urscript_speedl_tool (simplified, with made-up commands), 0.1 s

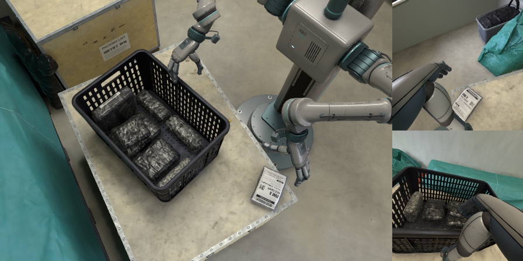R -16 936 661, 14 93 -35, -92 0 -38, 82, tips 15 -1 122, 21 95 121, 4 96 123, -12 96 120, -28 95 101. L 285 947 325, -36 93 2, -64 -26 73, 93, tips 15 34 107, 21 -126 103, 4 -128 106, -13 -127 104, -30 -119 83. Camera 1256, 2 90 43, 100 -2 0

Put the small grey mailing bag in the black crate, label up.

right: speedl(in_tool([0.137, -0.077, -0.002, -0.31, -0.36, -0.49]), a=5)
right: rq_move(76)
right: set_thumb([0.000, 0.059, 0.000])
right: set_index([0.000, -0.062, 0.013])
right: set_middle([0.000, -0.061, 0.000])
right: set_ring([0.000, -0.062, 0.000])
right: set_little([0.009, -0.030, 0.010])
left: speedl(in_tool([-0.069, -0.077, 0.204, 0.12, -0.11, -0.45]), a=5)
left: rq_move(0)
left: set_thumb([0.001, -0.017, 0.013])
left: set_index([0.000, 0.016, 0.011])
left: set_middle([0.000, 0.011, 0.017])
left: set_ring([0.001, 0.033, 0.030])
left: set_little([0.000, 0.000, 0.000])
